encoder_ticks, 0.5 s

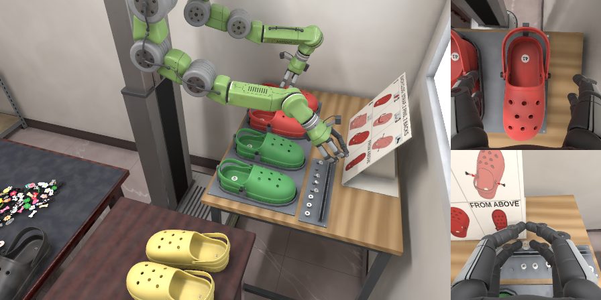R joints -8 -14 64 35 5 -46 114, 673 -135 140, 72 2 -70, 1 -100 -2, 0, tips 18 -7 146, 18 7 146, -18 13 146, -18 -14 146. L joints 17 -18 77 26 43 -133 -58, 390 320 109, -35 0 -94, -1 100 0, 126, tips 18 83 140, 18 -84 141, -18 -84 141, -18 84 141. Torso joints 799. Base. Camera 615 -1040 898, -28 70 -66, 94 35 -3
1957,1893,2780,2441,2103,1523,3340,0,18,-7,146,18,7,146,-18,13,146,-18,-14,146,2244,1848,2925,2346,2535,537,1387,126,18,83,140,18,-84,141,-18,-84,141,-18,84,141,799,0,0,2048

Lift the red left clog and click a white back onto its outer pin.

1957,1893,2780,2441,2103,1523,3340,0,18,-4,145,18,4,144,-18,8,145,-18,-9,144,2245,1892,2813,2360,2473,639,1328,126,18,84,141,18,-84,141,-18,-84,141,-18,84,141,799,0,0,2048
